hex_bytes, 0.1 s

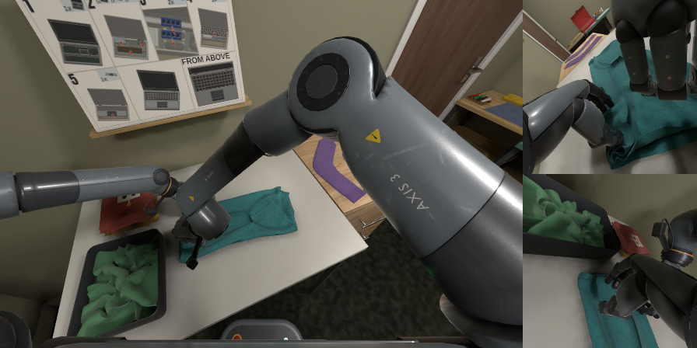R -205 585 242, 4 100 4, -92 2 39, 36, tips 17 20 124, 26 73 125, 6 73 125, -15 73 121. L -223 619 373, 2 100 1, -96 2 -29, 47, tips 18 -14 123, 26 -77 124, 6 -78 124, -15 -72 121. Base. Head 0 49. Camera 639, 0 75 66, 100 0 0

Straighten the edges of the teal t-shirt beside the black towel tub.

81A80E7F882081D89F9F9800800800800800800800800800800800800800800800800800800831800800800800800800800800800800800800800800800800800
